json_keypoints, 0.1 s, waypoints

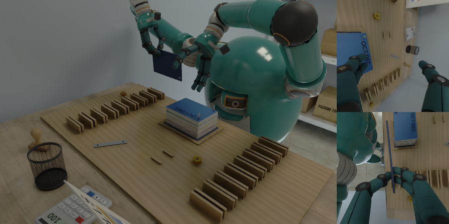R 280 -257 229, -8 42 -90, 100 1 -9, 0, tips 0 -9 144, 12 6 146, -12 6 146. L 374 -17 219, 70 0 -71, 71 -7 70, 116, tips 0 67 146, 12 -66 147, -12 -65 147. Base. Camera 963 488 512, -62 -62 -48, -71 70 2
{"right": {"points": [289.6, -307.1, 337.2, 269.6, -257.1, 229.5, 289.5, -256.9, 227.7], "thumb": [0.0, -8.9, 144.4], "index": [11.5, 5.6, 146.3], "middle": [-11.5, 6.5, 145.7]}, "left": {"points": [289.6, -17.4, 305.2, 422.0, -22.2, 266.8, 325.2, -12.1, 172.1], "thumb": [0.0, 67.1, 145.6], "index": [11.5, -66.1, 146.9], "middle": [-11.5, -65.5, 146.9]}, "base": [0.0, 0.0, 0.000]}

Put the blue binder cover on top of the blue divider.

{"right": {"points": [324.3, -291.0, 334.8, 295.8, -239.4, 229.8, 315.5, -239.3, 226.4], "thumb": [0.0, 13.2, 132.4], "index": [11.5, -15.3, 134.5], "middle": [-11.5, -10.1, 137.2]}, "left": {"points": [288.8, -17.3, 305.5, 422.3, -22.2, 272.6, 330.7, -11.5, 174.6], "thumb": [0.0, 66.8, 145.6]}, "base": [-0.3, 0.3, 0.000]}
